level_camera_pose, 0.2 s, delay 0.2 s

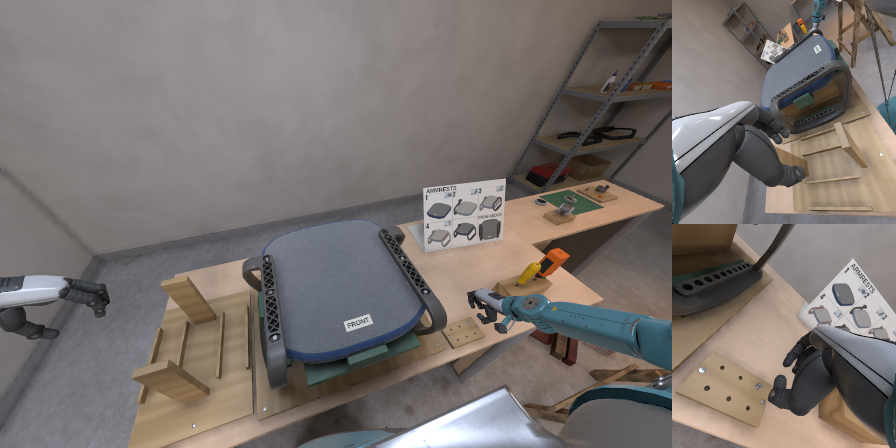R 463 712 364, 0 100 0, -17 0 99, 8, tips 17 31 106, 18 64 108, 6 43 74. L -474 401 190, 0 100 0, -76 0 -65, 50, tips 15 -14 124, 21 -79 125, 4 -79 125. Base. Head -17 41. Camera 787, 0 66 75, 100 0 0
R616678341500600500483500599008t500500500i500500500m500500500 L381600297500600500424500435050t500500500i500500500m500500500 B500500500 E500500

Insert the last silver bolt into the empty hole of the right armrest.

R616684341500600500484500599008
